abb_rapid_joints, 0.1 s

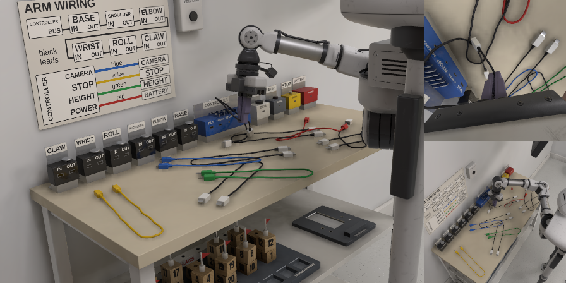R joints 62 95 -73 105 108 -98 -45, 706 -39 80, -1 19 -98, -100 -3 0, 3. Torso joints 437. Base. Camera -255 920 460, 72 -63 -31, -67 -74 -6
MoveAbsJ [62.0,94.9,-72.7,104.7,107.6,-97.7,-45.3], vmax, fine, tool0;
g_MoveTo 2.6;
Set_torso [436.8];
Set_base [0.0,0.0,0.0];

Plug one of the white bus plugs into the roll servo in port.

MoveAbsJ [66.3,95.5,-72.2,104.7,107.7,-99.4,-47.3], vmax, fine, tool0;
g_MoveTo 0.0;
Set_torso [434.7];
Set_base [-0.1,-0.1,0.0];
